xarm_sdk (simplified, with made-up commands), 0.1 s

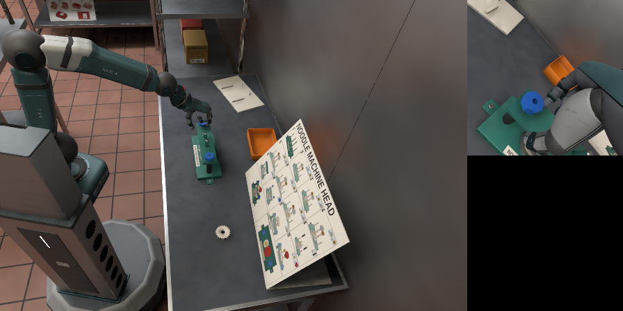R 296 -412 110, 0 0 -100, 47 -88 0, 26, tips 15 19 124, 15 77 125, 6 44 74. Base. Camera -544 -612 883, 68 5 -73, 15 -99 7
arm.set_servo_cartesian([296.2, -411.7, 109.6, -179.9, -0.1, 27.9])
arm.set_gripper_position(231)
arm.move_thumb(14.9, 19.3, 124.2)
arm.move_index(14.5, 77.2, 125.3)
arm.move_middle(6.1, 43.5, 74.0)
base.move(0.0, 0.0, 0.0)

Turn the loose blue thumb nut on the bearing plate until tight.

arm.set_servo_cartesian([287.5, -405.0, 109.5, -179.9, -0.1, 27.4])
arm.set_gripper_position(208)
arm.move_thumb(15.0, 19.4, 124.2)
arm.move_index(14.7, 71.7, 124.8)
arm.move_middle(6.5, 43.7, 73.5)
